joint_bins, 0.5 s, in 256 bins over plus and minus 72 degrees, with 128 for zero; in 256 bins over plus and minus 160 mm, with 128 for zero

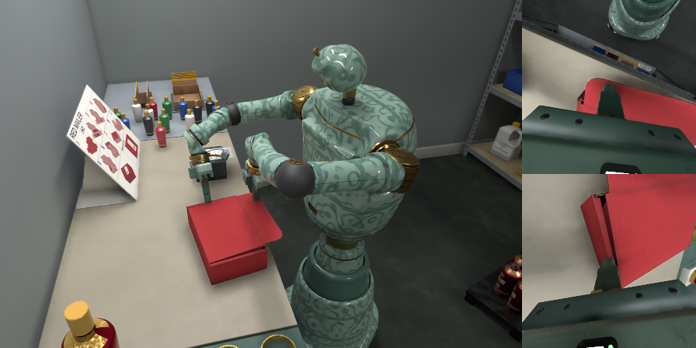R joints 72 45 -66 102 118 -91 79, 487 -136 88, 2 48 -88, 1 88 48, 0. L joints 108 6 -103 110 118 -80 124, 339 -63 103, -1 -15 -99, 2 99 -15, 0. Torso joints 336. Base. Camera 731 879 875, -33 -76 -56, -92 39 1

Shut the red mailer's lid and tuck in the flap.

128 128 128 128 128 128 128 0 122 117 117 122 122 128 133 0 128 128 128 128
